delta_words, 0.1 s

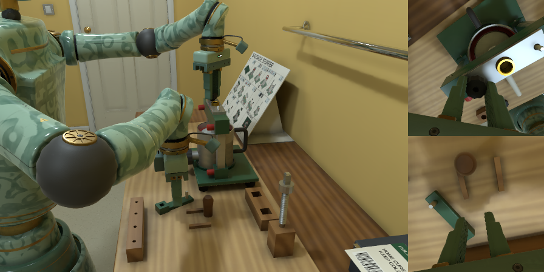R -66 416 619, 0 100 0, 16 0 -99, 25. L 21 246 877, 0 100 0, -61 0 -79, 25. Base. Camera 485, 0 39 92, 100 1 0

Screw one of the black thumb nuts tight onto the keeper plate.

R right 0 L down 1 cw 27 close 8 B500500500
